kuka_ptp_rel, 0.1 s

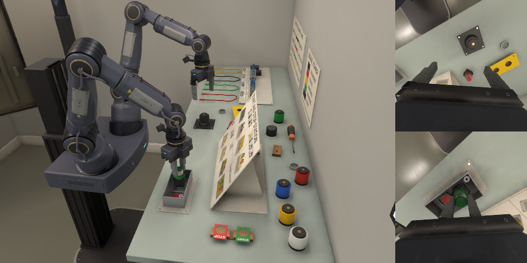R joints -16 25 -9 114 -22 47 54, 404 -176 84, -1 0 -100, 50 87 -1, 28. L joints -12 12 -9 101 -19 69 -18, 420 249 201, 1 0 -100, 47 88 0, 110. Torso joints 520. Base. Camera 669 -996 769, -19 83 -52, 98 20 -4

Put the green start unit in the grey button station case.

R: PTP_REL {A1 -0.08, A2 0.21, A3 0.00, A4 -0.03, A5 -0.01, A6 -0.14, A7 0.14}
R: GRIP(0.0)
